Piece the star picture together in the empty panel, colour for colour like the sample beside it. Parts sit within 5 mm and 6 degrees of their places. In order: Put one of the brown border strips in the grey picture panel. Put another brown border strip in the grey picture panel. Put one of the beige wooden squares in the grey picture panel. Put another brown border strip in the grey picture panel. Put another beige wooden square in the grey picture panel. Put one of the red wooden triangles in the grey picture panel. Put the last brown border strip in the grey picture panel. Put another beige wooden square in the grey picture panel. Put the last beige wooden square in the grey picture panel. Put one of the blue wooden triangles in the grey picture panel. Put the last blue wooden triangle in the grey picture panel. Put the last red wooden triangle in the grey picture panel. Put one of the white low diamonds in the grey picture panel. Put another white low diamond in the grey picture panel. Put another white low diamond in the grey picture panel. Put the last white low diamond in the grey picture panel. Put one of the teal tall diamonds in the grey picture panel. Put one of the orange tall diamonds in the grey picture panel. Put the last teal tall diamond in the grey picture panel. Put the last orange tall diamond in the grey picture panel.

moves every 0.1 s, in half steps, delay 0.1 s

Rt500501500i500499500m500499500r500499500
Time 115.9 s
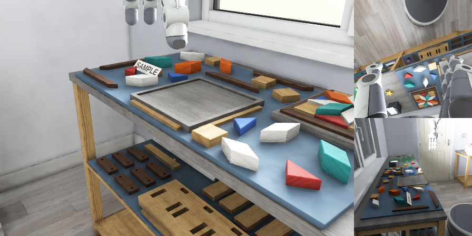C524 R489517368500600500476500597152t500408676i530590678m500590678r470590678e408393385

R498502499500502500500t500509500i500491500m500491500r500491500
R496504500500508500500t500512500i500488500m500488500r500488500
R490512502500524500500t500510499i500489499m500489499r500489499
R481524502500542500500t500508499i500490499m500490499r500490499
R475540502500558500500t500507500i500489500m500489500r500489500
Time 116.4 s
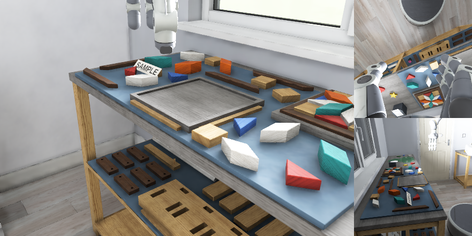C524 R487519369500600500489500599133t500420676i530576678m500576678r470576678e408393385

R469550501500568500500t500507500i500488500m500488500r500488500
R468558503500572500500t500507500i500488500m500488500r500488500
R467564500500574500500t500508499i500488500m500488500r500488500
R469566501500572500500t500508499i500488500m500488500r500488500e525518532
R471566502500568500500t500509500i500488500m500488500r500488500e529520533
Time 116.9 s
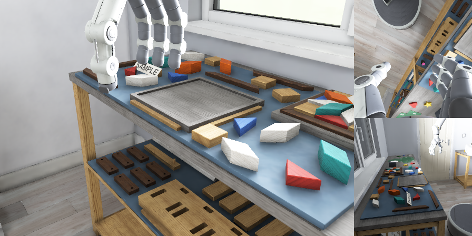C524 R479534369499600500552500585104t500431676i530558678m500558678r470558678e412395389

R475558502501556498500t500510500i500488500m500488500r500488500e528518526
R480544500501542498500t500511500i500488500m500488500r500488500e523516517
R487528499500526500500t500511500i500488500m500488500r500488500e515512509
R496516500500512500500t500511500i500488500m500488500r500488500
R497508501500504500500t500511500i500488500m500488500r500488500
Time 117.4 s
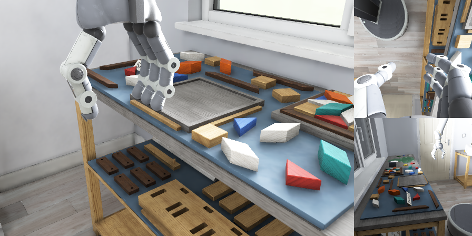C524 R474547369500600500583500556068t500446676i530538678m500538678r470538678e419400396

Rt500512500i500495500m500495500r500495500
Rt500512500i500495500m500495500r500495500
Rt500512500i500497500m500497500r500497500
Rt500512500i500497500m500497500r500497500
Rt500504499i500497499m500497499r500497499
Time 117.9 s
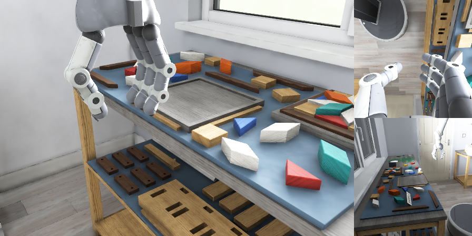C524 R473547369500600500583500556043t500463676i530529678m500529678r470529678e419400396

Rt500502500i500499500m500499500r500499500
Rt500503499i500499500m500499500r500499500 B500500502
Rt500512497i500495499m500495499r500495499 B500500508
Rt500504500i500501500m500501500r500501500 B500500517
Rt500505500i500498500m500498500r500498500 B500500525
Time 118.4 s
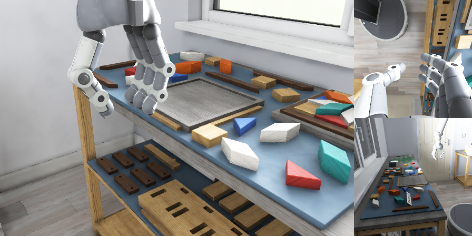C524 R474547371500600500582500557032t500471674i530526677m500526677r470526677e419400397

R501498503t500498502i500502501m500502501r500502501 B500500532
Rt500498501 B500500539
R499500502i500502500m500502500r500502500 B500500546
B500500552
B500500557
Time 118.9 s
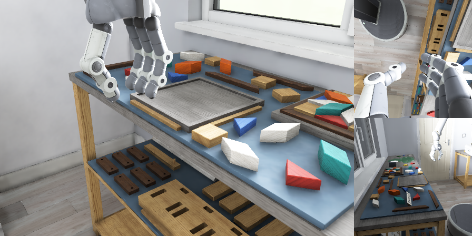C524 R472547391500600500571500570035t500470676i530528678m500528678r470528678e413400407

B500500563
B500500568
B500500571
B500500575
B500500578
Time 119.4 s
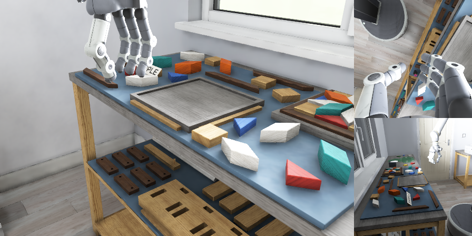C524 R464547417500600500553500585036t500469676i530529678m500529678r470529678e405400418

R498500501 B500500581
B500500582
B500500583
B500500583
B500500582
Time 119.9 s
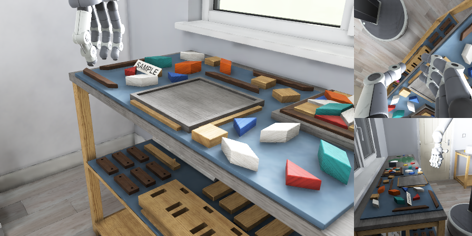C524 R442547450500600500521500598036t500469676i530529678m500529678r470529678e384400432

B500500580
B500500578
B500500575
B500500572
B500500568
